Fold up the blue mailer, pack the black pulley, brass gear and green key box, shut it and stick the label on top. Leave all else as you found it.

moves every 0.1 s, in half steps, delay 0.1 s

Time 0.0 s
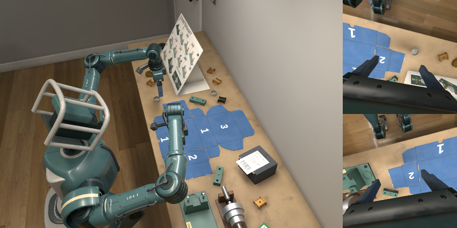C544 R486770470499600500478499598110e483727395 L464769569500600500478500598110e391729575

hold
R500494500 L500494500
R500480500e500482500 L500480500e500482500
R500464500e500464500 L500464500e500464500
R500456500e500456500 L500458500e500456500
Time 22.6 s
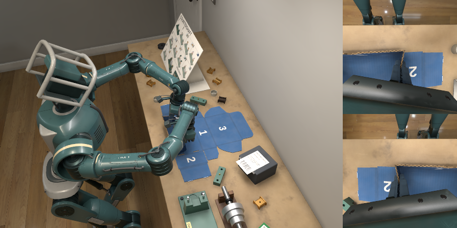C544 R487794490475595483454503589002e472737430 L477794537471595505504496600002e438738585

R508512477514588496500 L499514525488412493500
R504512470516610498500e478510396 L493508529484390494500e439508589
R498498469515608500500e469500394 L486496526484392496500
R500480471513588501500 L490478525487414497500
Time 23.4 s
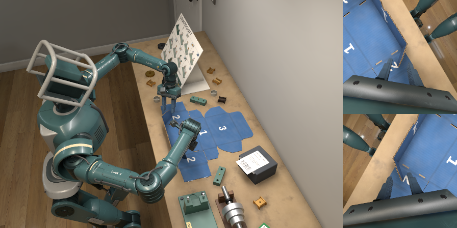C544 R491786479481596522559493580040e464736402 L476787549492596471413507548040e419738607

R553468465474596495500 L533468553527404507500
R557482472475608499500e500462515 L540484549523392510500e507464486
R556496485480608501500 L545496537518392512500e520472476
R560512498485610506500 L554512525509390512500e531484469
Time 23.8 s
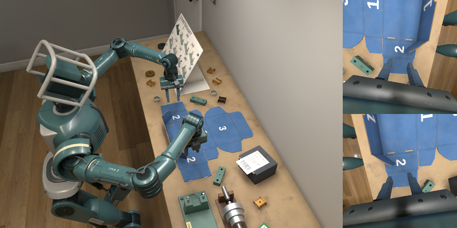C544 R502780473495599513597502523040e463729402 L483781559501599486402498480040e418730607

R561524510492610510500 L561524512503390512500
R563532520497612511500 L568532506497388513500
R565534524499612511500 L569536504495388512500
R565536526499612511500 L569538502495388512500
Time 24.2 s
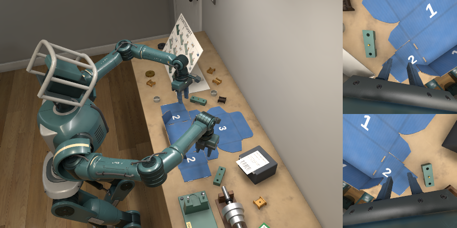C544 R515785476496599510584508446040e467728412 L496786562501599489447491416040e426729599

R563538524500606508500 L565538501496394509500
R549544522500586506500 L555544497496414507500
R534552518500560506500 L539552498497440505500
R517560516501532502500 L521560494499468502500
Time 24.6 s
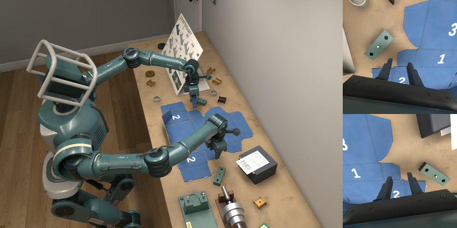C544 R527795481497599512526512404040e471734427 L509796562502599488517488402040e436735588

R506560513500512500500 L510560491
R498540507 L502540491
L499514496500500500500
L499512498
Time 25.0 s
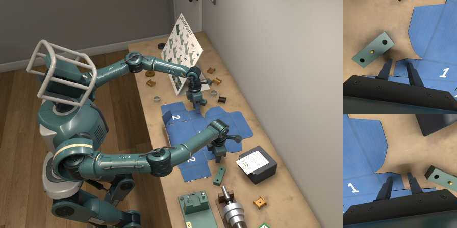C544 R528803483498599512520512403040e472738429 L511803561503599488522488403040e437739586

hold
hold
R497508511 L502510491
R495508520 L503508487
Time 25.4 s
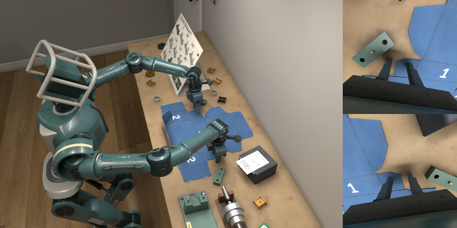C544 R528803483498599511520511403041e472738429 L511803561503599489522489403041e437739586

R493506529502496501500 L505508482
R494506531 L506506478
R498506521 L505506482
R497504513
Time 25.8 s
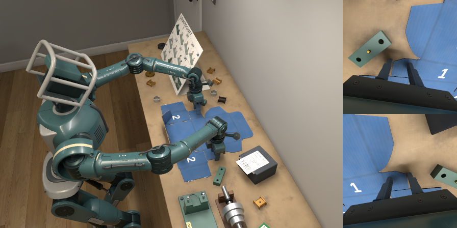C544 R527803486498599510521511403041e472738432 L511803559502599490523489403041e438739584

R498500509 L502500491
R498494507 L502494491
R500486506 L502486491
R498478507 L502478491
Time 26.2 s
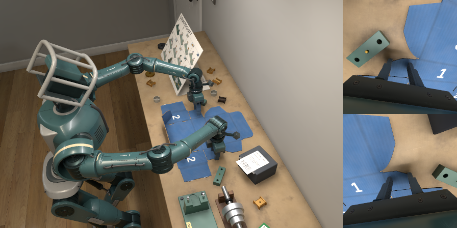C544 R527802487497599511521511403041e472738432 L512802559502599489523489403041e438739584

R496474509 L502476491
R497476511 L501476489
R497476513 L501476487
R497478511 L501476487
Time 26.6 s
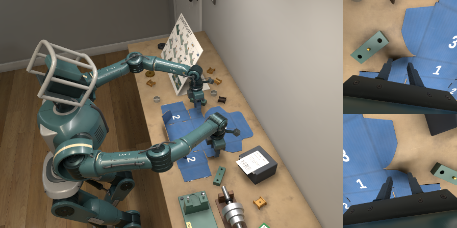C544 R527798488497599511521511403041e472736432 L512798558502599489523488403041e438737584

R497490503 L499490496
R500506492 L498508507
R502516485 L496518516
R504520482 L496518516
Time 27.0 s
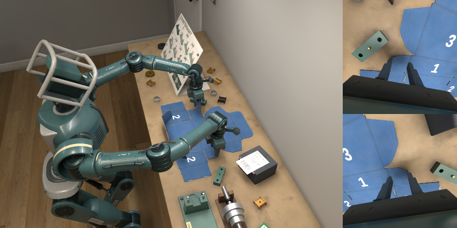C544 R527797487497599512521512403040e472735432 L512797558503599488522488403040e438736584

R501526489e501504496 L499524511
R501530498 L499530504
R500522508 L502524493
R497510513 L503510487
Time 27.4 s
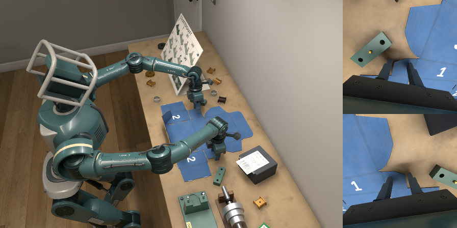C544 R528802486497599512522512403040e472736431 L511803560502599488522488403040e438739585

R497496513 L502496485
R499488511 L502488491
R498476509504500501500 L502476491496500499500
R497468511509500502500 L503468489491500498500
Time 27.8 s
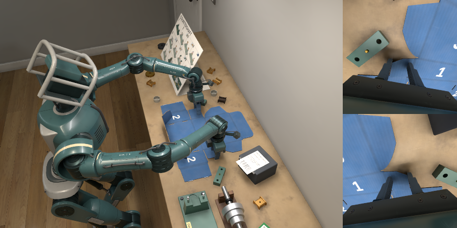C544 R527801487497599511522512403041e472737432 L512801558502599488522488403041e438739584

R495466514515500502500 L503466487486500495500
R496468516519500503500 L502466485480500495500
R496472516528500505500 L504470484471500493500
R496480516535498507500 L504480482465500493500
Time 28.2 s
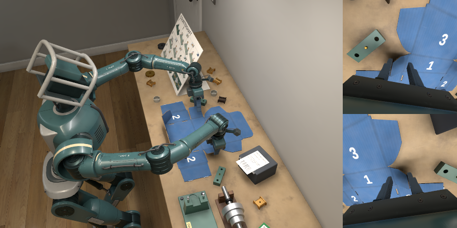C544 R527795490495597523521523405041e472735430 L512794556505597477522477405041e437737586

R497494519539498508500 L504496482462500492500
R494506524540500510500 L504506478461500492500e486528525
R495518526540500510500 L506516476461500492500
R495522526538500508500 L508520475462500492500
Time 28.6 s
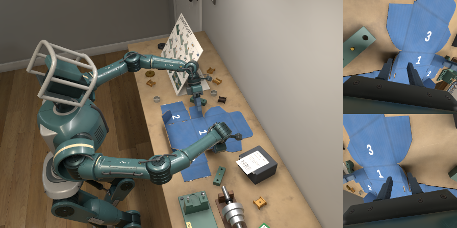C544 R526794494489587548519550415040e471740423 L513794552511587452520450415040e434742592

R496514518522500504500 L506516484478500494500
R498506507509500502500
hold
L499500498500500500500
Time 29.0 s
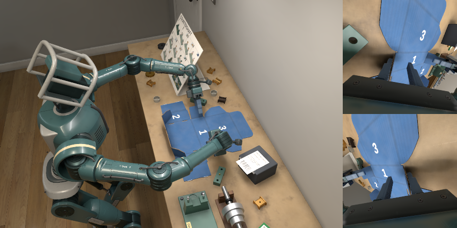C544 R525796497486579560517562423040e471747421 L514796549514579440518439423040e432748594

hold
hold
hold
L499500498
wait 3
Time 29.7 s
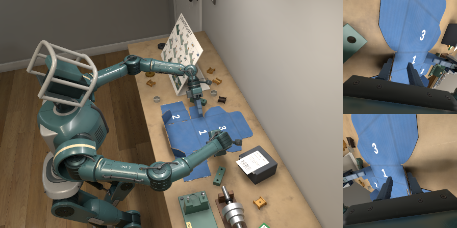C544 R525796497486579560517562423040e471747421 L514797549514579440518439423040e432748594

R503510489500500500460 L497510511500500500460
R505520480 L496520522
R504516482 L497516519
R500506494
L498500501
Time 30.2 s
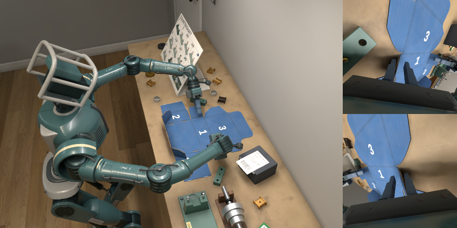C544 R526799494486579560517562423020e471749419 L513799552514579440518439423018e431749595

R500500500
hold
hold
hold
hold
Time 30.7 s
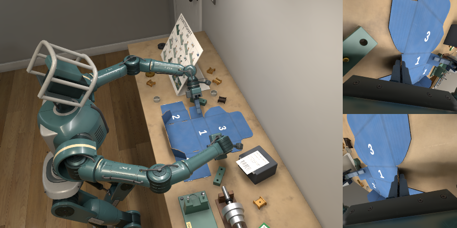C544 R526799494486579560517562423002e471749419 L513799552514579440518438423002e431749595

L501500502
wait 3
R497492497508500475500 L497492503501502475500
R493484496517498450500 L492482502505502449500
R484480494524492437500 L482476501503508435500
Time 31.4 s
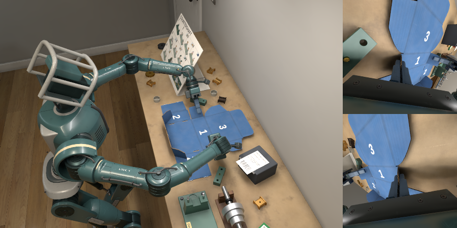C544 R525798494495577564524563426002e470748416 L513798552523577440510437423002e429749598

R479482491528482436500 L477478500502518431500
R475486490526464441500 L473482499501536435500
R472492487516442450500 L469490500507556448500
R475500486502428460500 L472498503514570461500
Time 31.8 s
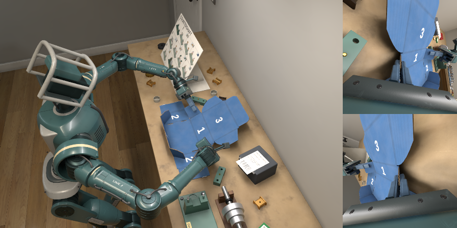C544 R521794492510559580565557450006e461756396 L507794551544559432463443426006e412756612

R479506485493420465500e518510537 L475506507521578470500
R483508482481420468500 L479508508529580478500
R487510481470422467500 L482510511540578481500
R491514484461428465500 L486518510551572482500
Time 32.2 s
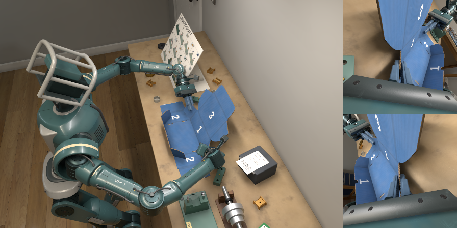C544 R517794489483566574592536488003e465756405 L503794552517565426421464450003e420757606

R497514488457432462500 L491520511556566485500
R495510491460470474500 L491516506550530493500
R489506497472534489500 L487510499532466504500
R482502503481578497500e476462434 L485506492519422507500e453462550
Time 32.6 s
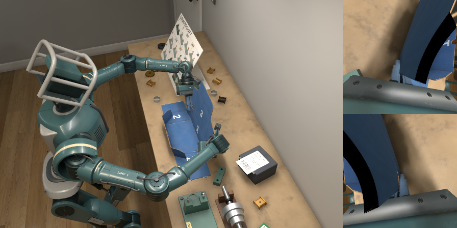C544 R516795488485584553598519497003e467749409 L501795553510583446412481455003e424750603

R481500507482590503500e479450452 L486504485515410510500
R485500512483588505500 L489504484514414513500
R488500516480586503500 L495506481516414514500
R490502517478584502500 L496506478518414514500
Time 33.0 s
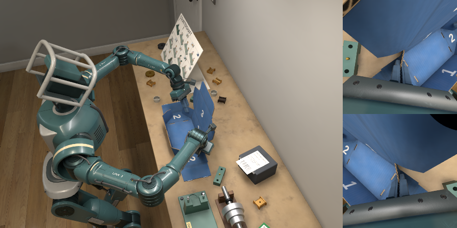C544 R512794490516590540576515437002e465739403 L499794550532590470458485410002e419740608

R493502519476586502500 L498506478519414516500
R491502521474590503500 L498508476521410517500
R494502516478572502500 L500510477523410515500
R498504507487536499500 L503512481522418513500
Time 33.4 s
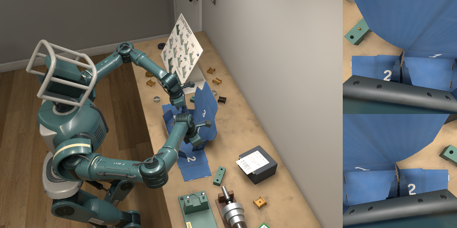C544 R510794493529595513531503405002e468732413 L499793546533594502514498401002e427732599

R500504500 L505514482522424511500
R501504498498502501500 L506514484521426509500
L505514486517440508500
hold
